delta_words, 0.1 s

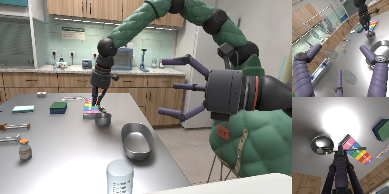R -204 253 754, -23 97 12, -97 -23 -2, 11. L 48 82 387, -89 7 44, 45 14 88, 102. Camera 343, 2 27 96, 100 -6 0

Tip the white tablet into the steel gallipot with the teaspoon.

R right 1 near 1 tipaway 0 close 5 L right 0
